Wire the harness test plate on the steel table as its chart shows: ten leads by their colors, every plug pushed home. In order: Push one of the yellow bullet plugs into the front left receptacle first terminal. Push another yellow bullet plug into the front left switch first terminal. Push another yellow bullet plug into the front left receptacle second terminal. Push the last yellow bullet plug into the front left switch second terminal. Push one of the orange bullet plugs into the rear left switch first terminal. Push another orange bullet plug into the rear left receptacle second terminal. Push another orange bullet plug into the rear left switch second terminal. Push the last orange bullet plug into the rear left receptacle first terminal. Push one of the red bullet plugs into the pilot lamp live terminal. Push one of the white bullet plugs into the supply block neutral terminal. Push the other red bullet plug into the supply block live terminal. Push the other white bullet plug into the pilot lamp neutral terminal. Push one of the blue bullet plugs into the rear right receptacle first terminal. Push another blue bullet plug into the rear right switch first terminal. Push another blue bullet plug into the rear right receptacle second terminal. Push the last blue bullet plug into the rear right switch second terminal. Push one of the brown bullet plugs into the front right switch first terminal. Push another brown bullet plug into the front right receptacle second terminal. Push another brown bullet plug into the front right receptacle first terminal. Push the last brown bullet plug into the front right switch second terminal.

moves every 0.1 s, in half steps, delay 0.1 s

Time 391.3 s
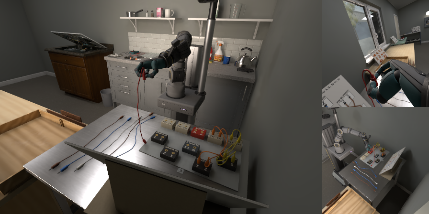C529 R493552390479547414403500524002t515528590i516547591m506538552e535530504

R655554551502466499500t501513493i502487491
R651572549502460499500t502514493
R642588543502456499500
R635600536502454499500
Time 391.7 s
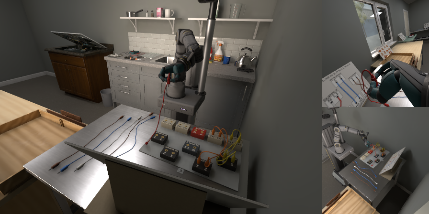C529 R515560397494547412400500507002t515528590i516547591m506538552e534526516

R634614532502456499500
R637628529499458498500
R632650526499464498500
R620666522502470499500
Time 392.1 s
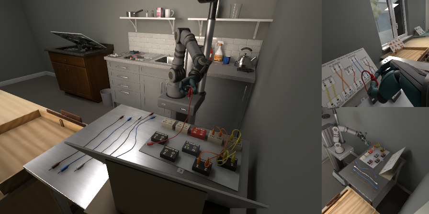C529 R541581403517546413402500480002t515529590i516547591m506538552e536526516

R593668517502478499500
R565656512502484499500t501509496i501490494e565536423
R536632509t501507497i501492495
R515604504t501505498i499494496
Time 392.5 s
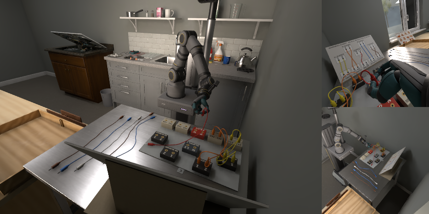C529 R553604405526547416404500471001t514529590i519547591m506538552e546531504

R502572503
R498544501
hold
hold
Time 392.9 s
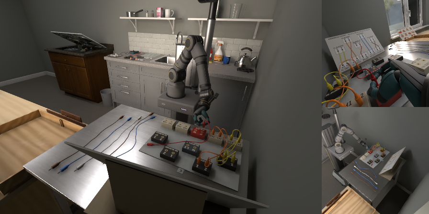C529 R555616406527547416405500470002t515528590i515547591m506538552e550535499

R497502500
hold
hold
hold
